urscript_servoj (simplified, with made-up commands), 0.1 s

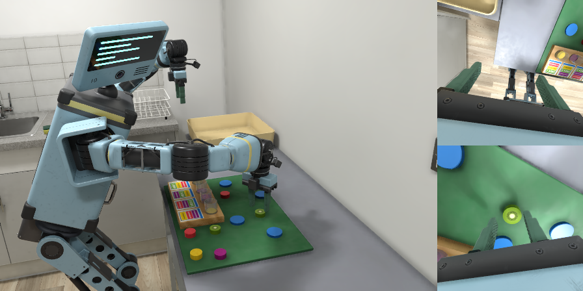R joints 121 45 -106 85 95 -79 1, 569 -303 49, -1 0 -100, 61 -79 -1, 48. L joints 145 47 -83 111 -60 108 -110, 398 215 327, 0 0 -100, 0 -100 0, 100. Torso joints 417. Base. Camera 170 -1415 717, 22 91 -35, 97 -25 -4
right: servoj([2.1138, 0.7888, -1.8473, 1.4789, 1.6658, -1.3747, 0.0126])
right: rq_move(144)
left: servoj([2.5246, 0.8254, -1.4412, 1.9371, -1.0461, 1.8936, -1.9184])
left: rq_move(23)
set_torso([0.417])
set_base([0.000, 0.000, 0.0000])

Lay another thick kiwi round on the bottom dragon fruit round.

right: servoj([2.1079, 0.7870, -1.8468, 1.4640, 1.6609, -1.3705, 0.0013])
set_base([0.000, 0.000, 0.0001])
